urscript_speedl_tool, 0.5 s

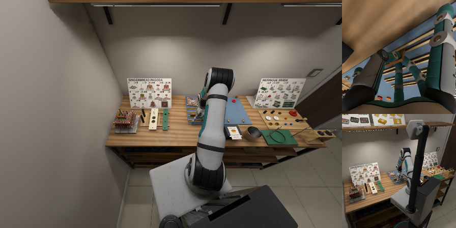R 296 850 617, 19 98 -9, 1 9 100, 4, tips 0 -10 146, 100 -32 140, 6 8 146, -6 8 146, -100 -32 139. Base. Camera 1761, 0 79 62, 100 0 0

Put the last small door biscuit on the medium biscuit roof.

speedl(in_tool([0.022, -0.011, -0.128, 0.03, 0.00, 0.14]), a=5)
rq_move(255)
set_thumb([0.000, 0.000, 0.000])
set_index([0.000, 0.000, 0.000])
set_middle([0.000, 0.000, 0.000])
set_ring([0.000, 0.000, 0.000])
set_little([0.016, 0.004, 0.008])
set_base([0.000, 0.000, 0.000])
